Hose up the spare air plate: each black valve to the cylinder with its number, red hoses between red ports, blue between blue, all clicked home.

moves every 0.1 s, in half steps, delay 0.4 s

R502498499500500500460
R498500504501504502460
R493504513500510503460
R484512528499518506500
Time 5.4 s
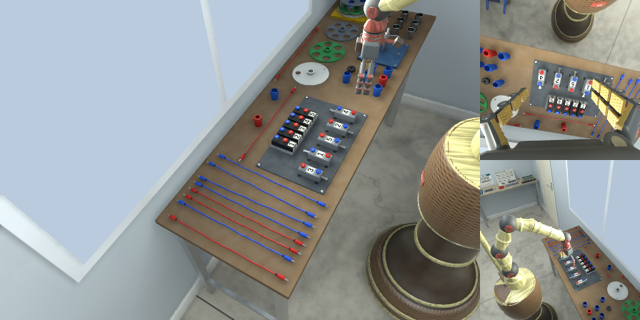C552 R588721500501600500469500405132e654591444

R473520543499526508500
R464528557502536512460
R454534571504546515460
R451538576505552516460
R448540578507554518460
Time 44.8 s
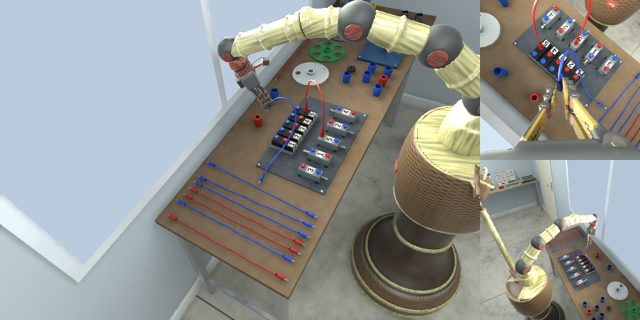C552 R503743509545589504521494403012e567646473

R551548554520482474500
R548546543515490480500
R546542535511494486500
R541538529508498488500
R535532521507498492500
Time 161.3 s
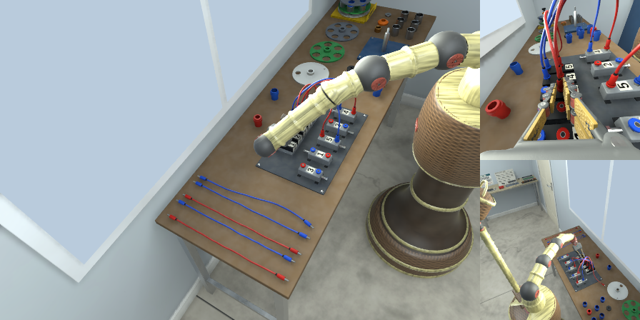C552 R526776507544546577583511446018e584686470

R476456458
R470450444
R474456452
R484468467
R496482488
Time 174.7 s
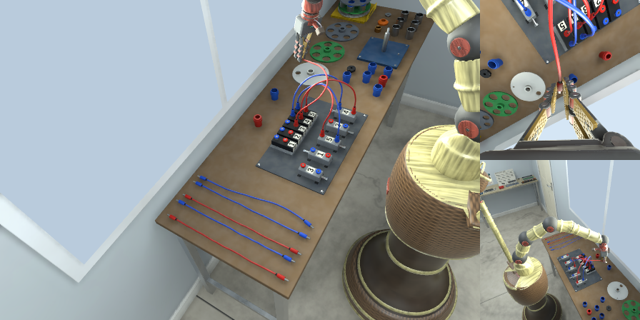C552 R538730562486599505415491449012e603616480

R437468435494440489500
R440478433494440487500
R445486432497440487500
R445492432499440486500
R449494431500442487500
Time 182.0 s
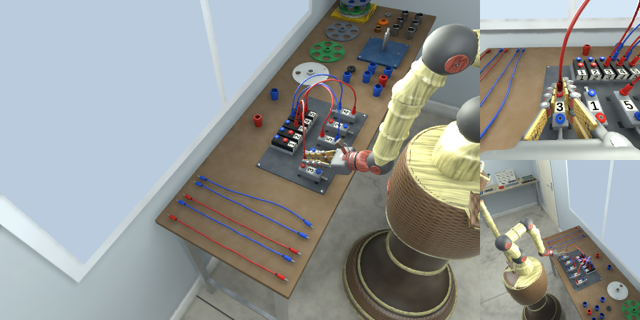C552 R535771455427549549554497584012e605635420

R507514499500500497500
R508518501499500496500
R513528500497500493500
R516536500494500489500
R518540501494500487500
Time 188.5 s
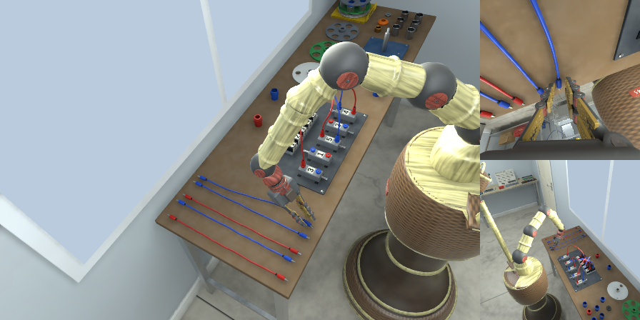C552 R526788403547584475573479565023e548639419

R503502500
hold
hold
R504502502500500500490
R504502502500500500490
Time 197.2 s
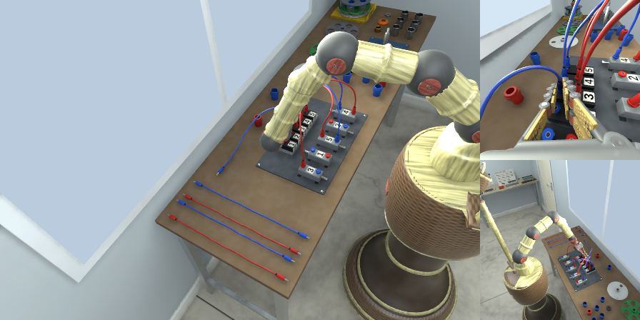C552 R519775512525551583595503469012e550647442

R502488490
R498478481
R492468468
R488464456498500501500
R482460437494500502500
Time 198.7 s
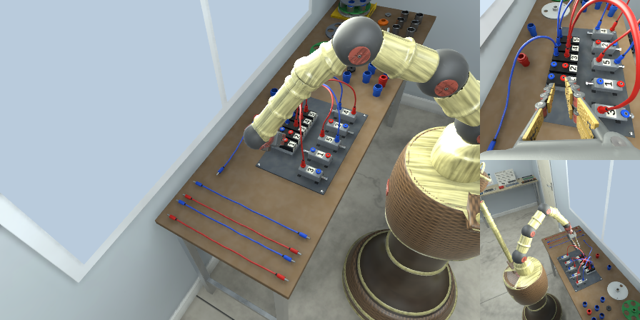C552 R505762473525581553592498461023e558626429

R417492474444516522500
R413498488445516524500
R406500504446518526500
R398508523447518527500
R395514539450518527500
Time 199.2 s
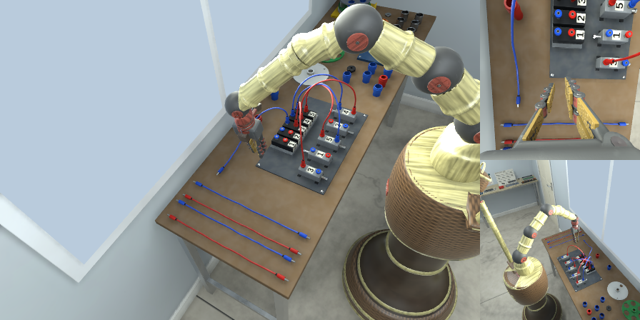C552 R486761463514599510587492452023e558627437

R407528544459516523500
R426538539469514520500
R456542522482508512500
R482538512
R495528504498502504500
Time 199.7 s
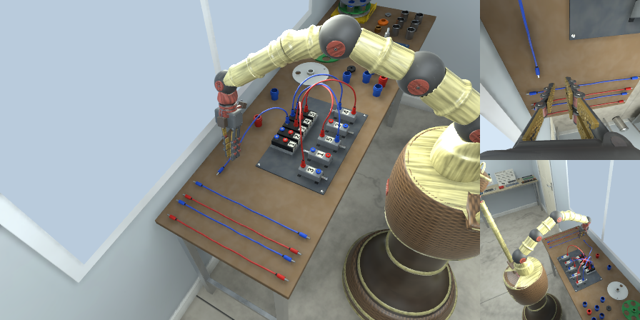C552 R458763466489591461581485443023e550651459

R500518503
R501508502
hold
hold
hold
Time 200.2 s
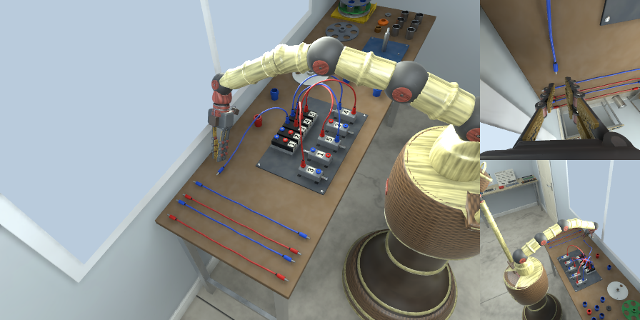C552 R449773471482585451579483441023e547664464

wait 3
R503496497
hold
hold
R504496499
hold
R504498499
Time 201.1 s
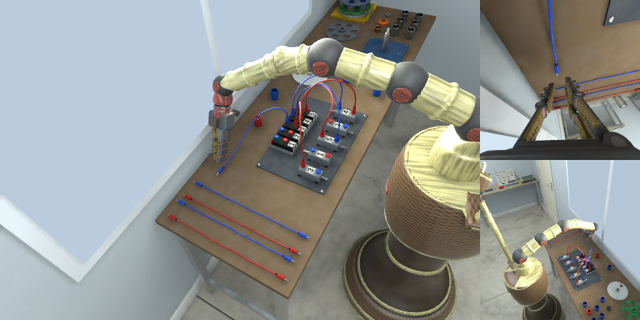C552 R449774471481585452579484440023e547665464

R504510499
R504526499
R506544498499500498500
R504552499
R504550499499500498500
R504536499
R504522499
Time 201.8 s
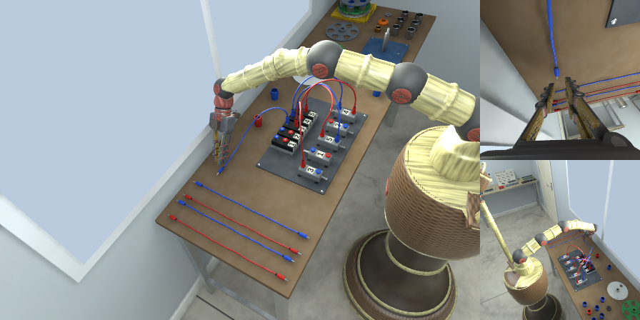C552 R449778471481585452579484440023e547667464

R504510499
R504504499
hold
hold
hold
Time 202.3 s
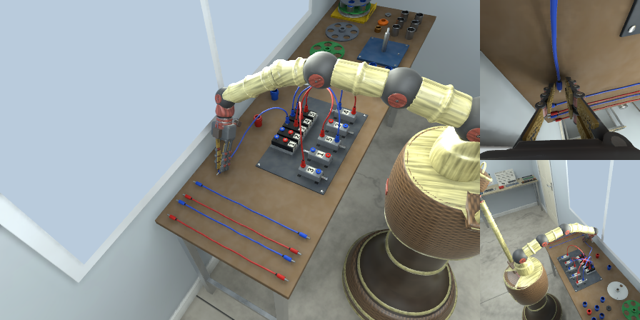C552 R450790471482585451579482441023e545677465

hold
R504500499500500500477
hold
hold
hold
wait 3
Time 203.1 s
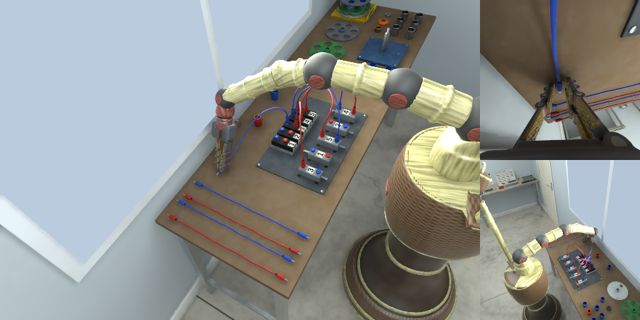C552 R450790471482585451579482441023e545677465

hold
hold
hold
hold
hold
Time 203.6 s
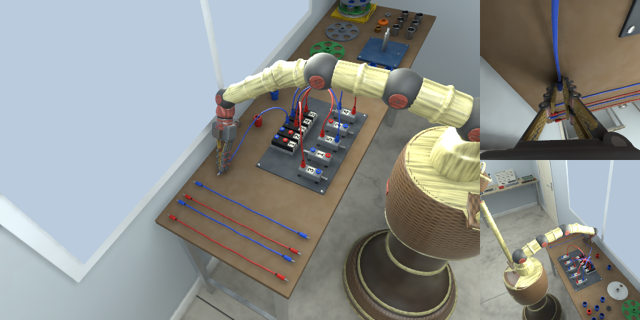C552 R450790470482585450578482441013e545677465

R501492502
R503480500
R506460498
R509438495
R512416493
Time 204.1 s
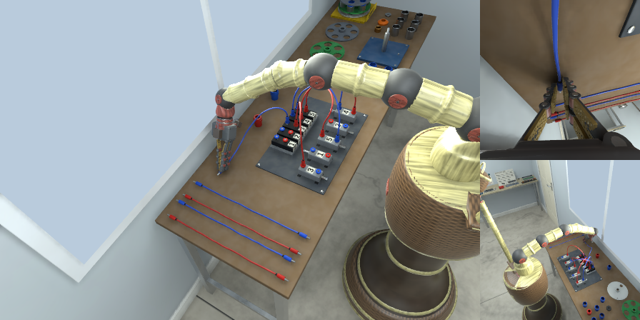C552 R450790470482585450578482441012e545678465

R517400492502498499500
R525388490503494497500
R538384487506486495500
R553384483511480494500
R565386478515476493500
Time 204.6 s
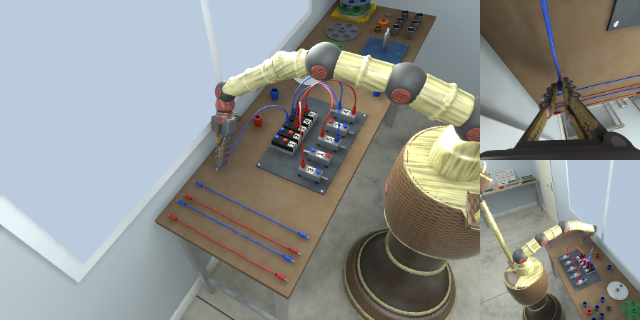C552 R451779470481585451578483440012e547666464

R571386476518472493500
R574388476518470493500
R578392476519470492500
R584398476524466491500
R591408473529462492500
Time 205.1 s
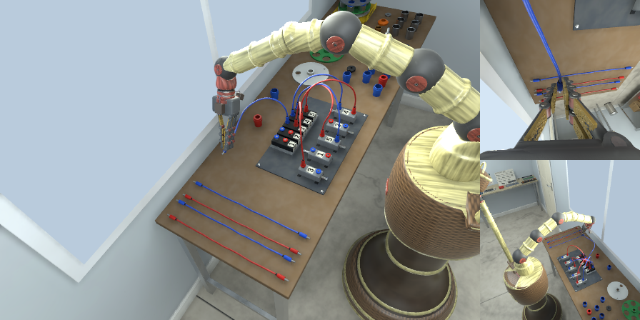C552 R462750466489589456585485449012e556639457

R599424469536458494500
R603446468540456496500
R601466469544456498500
R595486472544458500500
R591502473542460504500
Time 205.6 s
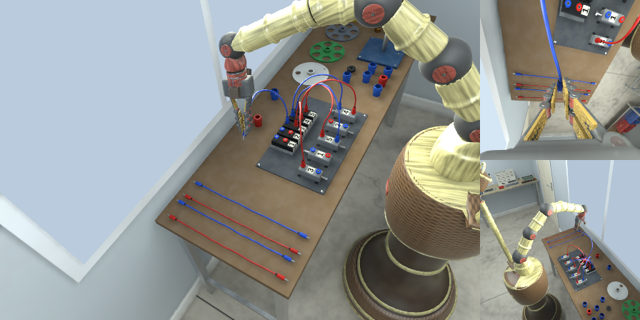C552 R482723459504597475596489473012e571614444

R586514476541462506500
R583524479538464508500
R582534480534468511500
R580544481533470512500
R574554484531472513500
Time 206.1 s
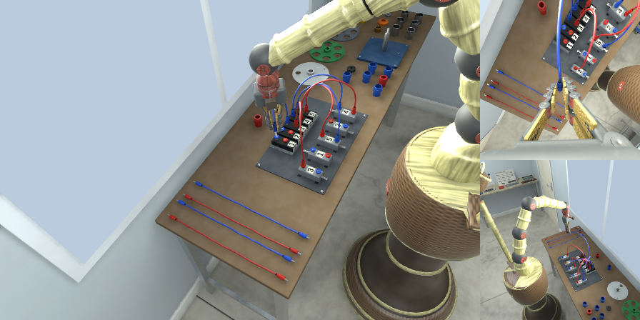C552 R510716450504598519599494510012e599593423

R570562485528474513500
R567570484527476514500
R566574486525478515500
R564576487523478515500
R562576488519478518500
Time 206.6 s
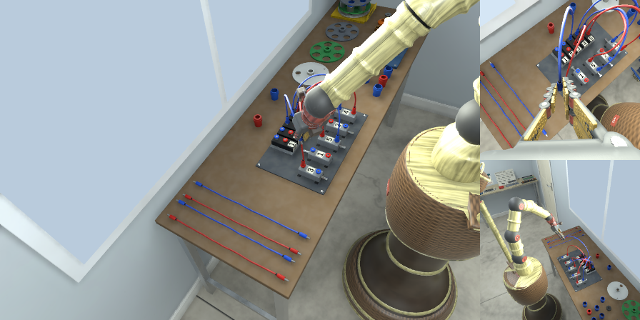C552 R530728445485587547593497537012e612591415

R553576493519482518500
R538570500519486518500
R519564508518488516500
R503556516517492515500
R495546522516496513500
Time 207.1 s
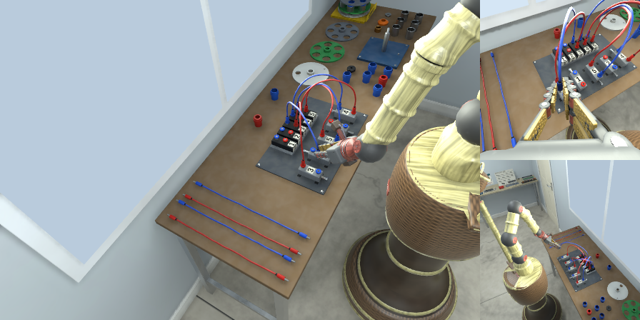C552 R545747441465573559585498553012e610600409

R492532522513500513500
R491522518510500510500
R493514513507500505500
R498506510503500503500
R501500504
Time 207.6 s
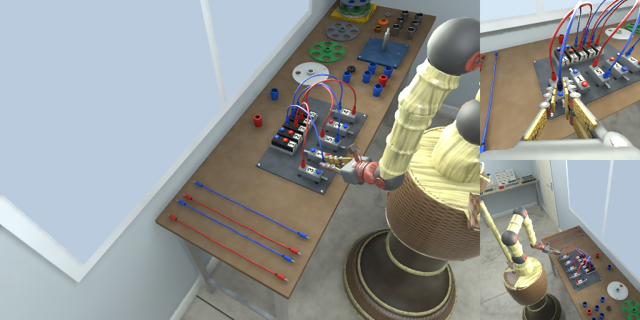C552 R549764443450556566580499560012e596621401

Re416502470
Re416502470
Re416502470
Re416502470
Re416502470
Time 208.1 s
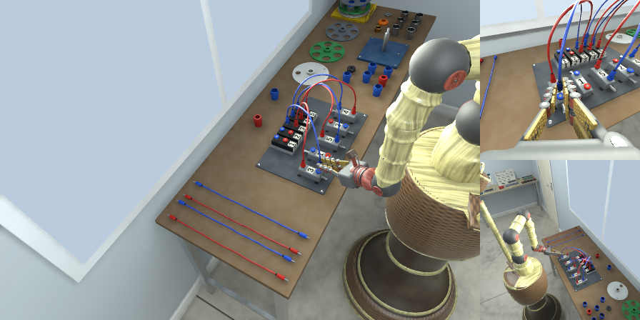C552 R547768445448550569580500560012e591629400

Re416502470
Re416502470
Re416502470
Re416502470
Re416502470
Re416502470
R503498503
Re416504473
Re416504473
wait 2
R504508499502500499500
R505516496
R503516497
R500512503
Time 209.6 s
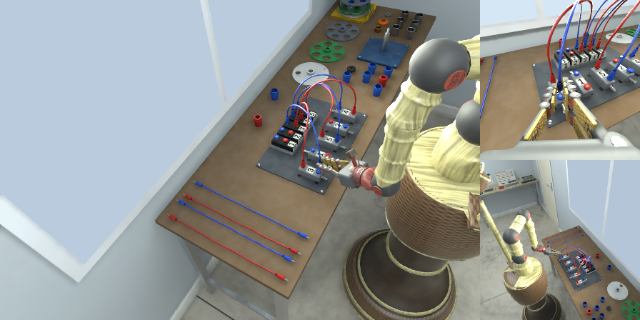C552 R547768446448550569580500560012e591629400

R499508506
R499506506
R503508503
R504512502
R504514502499500498500
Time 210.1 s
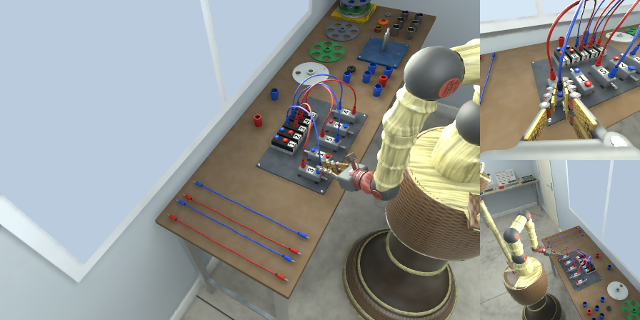C552 R547772445448550569580499560012e588633399

R507516502496500495500
R508522504495500494500
R511528504494500492500
R512532506492500491500
R513530507491500489500
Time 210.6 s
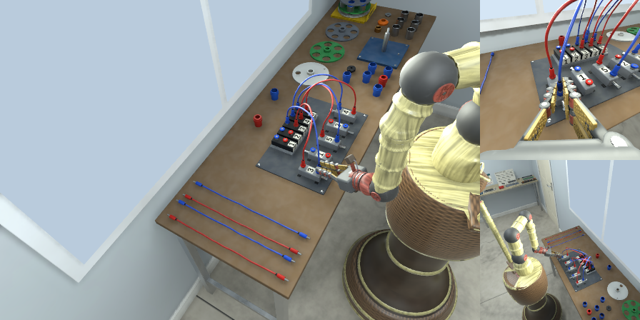C552 R547774446448550569580499560012e586636399

hold
R512524506494500489500
R508512504498500494500
R504496502499502498500
R503494503498502501500
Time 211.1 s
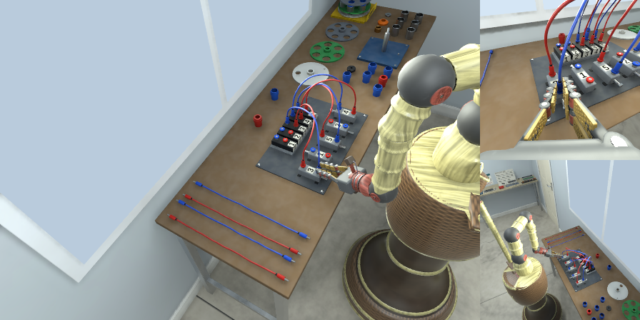C552 R547776446448550569580499561012e585637399

hold
hold
R503496503501500502511
R503498503
R503500503
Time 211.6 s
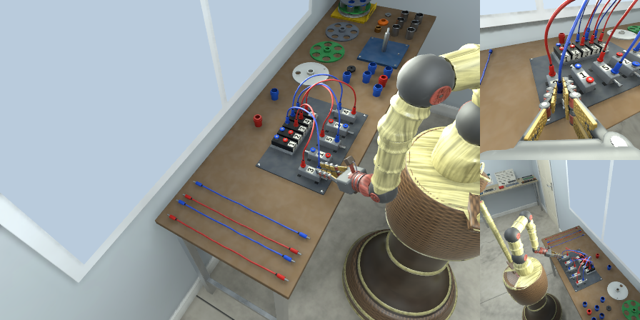C552 R547776446448551569580499560012e586637399

hold
hold
R502494499500500500500
R508486491
R516478485
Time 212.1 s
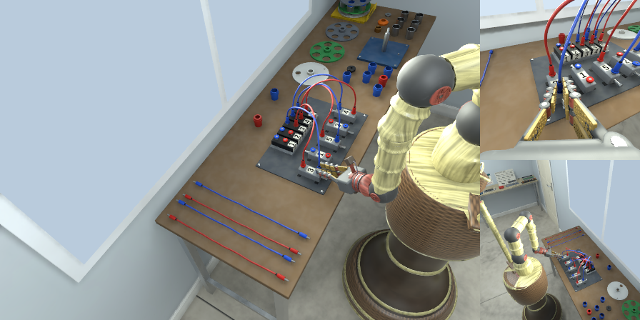C552 R547776446448550569580499560014e585637399

R527470473
R531462459499500498500
R525454436490498490500
R513452420481496479500
R485462417472492469500
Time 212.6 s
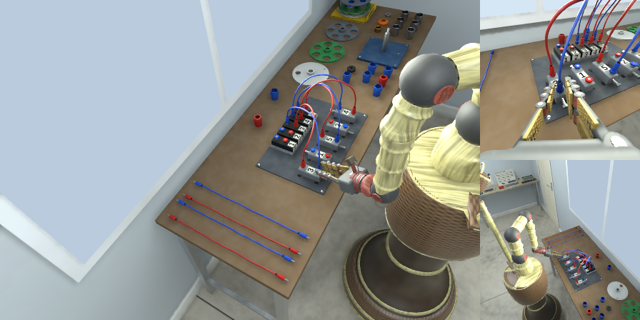C552 R548774444448550569580499560023e587635397

R460476422464490459500
R445484429461490455500
R443486430461490455500
R448488436466492461500
R458490444472494466500
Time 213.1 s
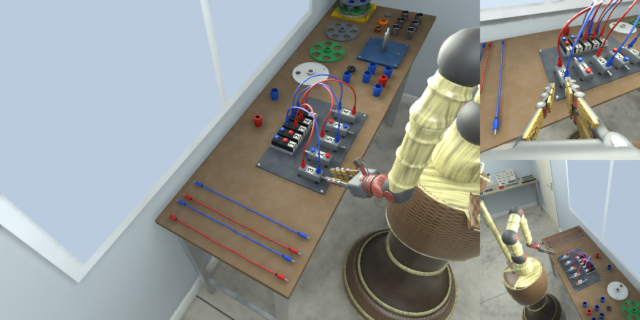C552 R552764427453564561577496563023e600617393

R464490452475494469500
R464492455476494470500
R462494456476496470500
R462496456478496469500
R458496451476496468500
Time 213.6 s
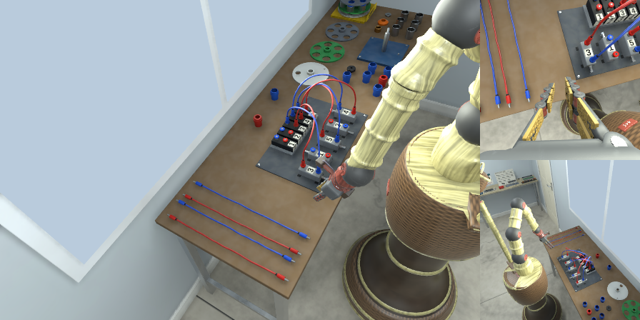C552 R538761410480592534570490571023e593602400

R452500441473496460500
R445504432469496453500
R441510427470496450500
R443518430472496453500
R453532442476498460500
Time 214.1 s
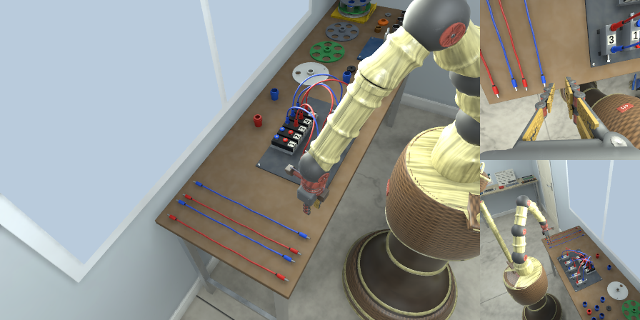C552 R527760396509599512563485576023e577607401

R467542460480498469500
R484546480489500483500
R498542494
R504530502
R504518502498500501500
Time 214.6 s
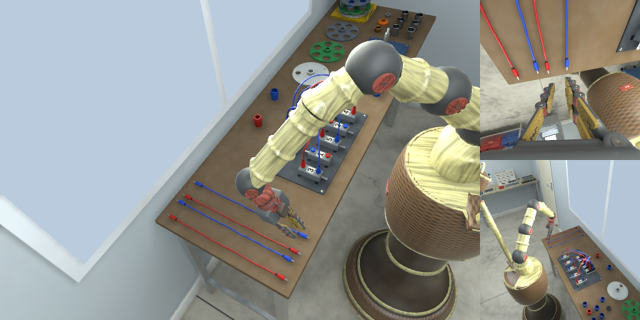C552 R512766379548588491554479582023e552633399

R501508502
hold
hold
hold
R504510502
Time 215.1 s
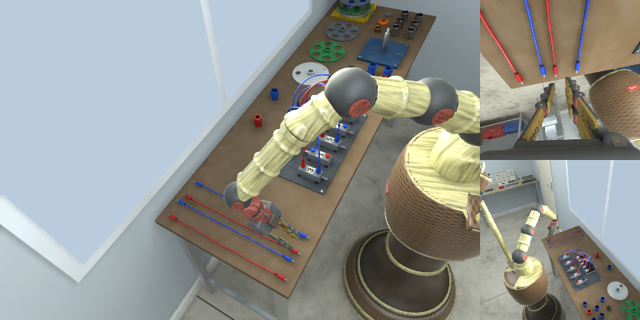C552 R511775377552585488552479583023e548640399

R504524502
R505540503500502500500
R505548503
R505546503
R504534502
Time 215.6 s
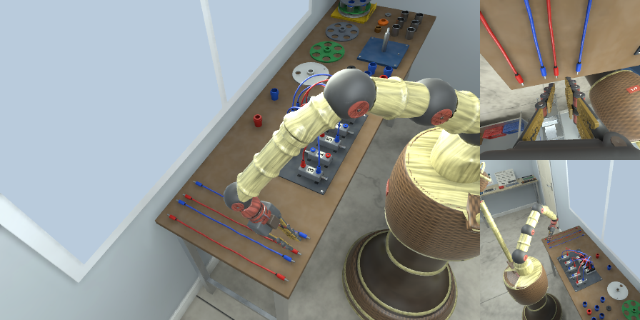C552 R511776377552585488552479583023e548641399

R503520500
R503510500
R503504500
hold
hold
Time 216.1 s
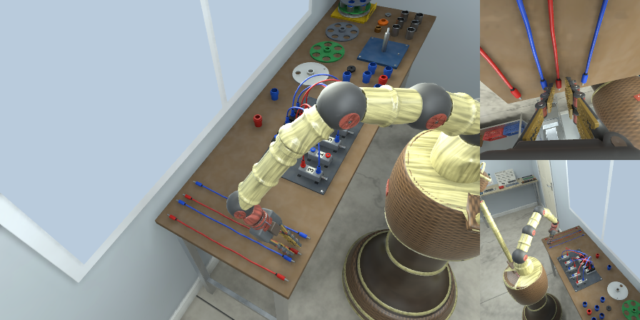C552 R511788377552585488553479582023e544649398

hold
hold
R504500502500500500490
R504500502500500500490
R504500502500500500490
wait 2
R504502502500500500490
